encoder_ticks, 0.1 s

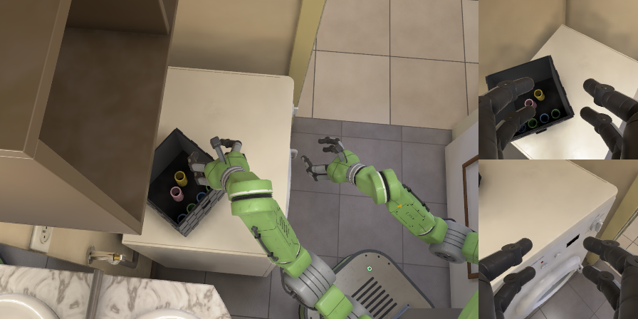R joints -24 -29 67 94 135 99 -107, 551 -58 946, 77 7 -64, 9 -100 0, 55, tips 18 -36 147, 18 35 147, -18 36 147, -18 -36 146. L joints 6 33 79 38 137 139 -155, 664 216 1202, 66 -10 -74, -20 -98 -5, 54, tips 18 35 146, 18 -35 146, -18 -35 147, -18 35 146. Torso joints 603. Camera 360 377 2234, 24 -19 -95, -64 -77 -1
1778,1714,2810,3115,3589,3176,835,55,18,-36,147,18,35,147,-18,36,147,-18,-36,146,2115,2423,2945,2481,3602,3631,283,54,18,35,146,18,-35,146,-18,-35,147,-18,35,146,603

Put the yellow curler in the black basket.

1779,1716,2812,3113,3588,3179,834,56,18,-36,147,18,36,147,-18,36,147,-18,-35,147,2115,2428,2943,2476,3604,3631,282,54,18,35,146,18,-35,146,-18,-34,146,-18,34,146,602
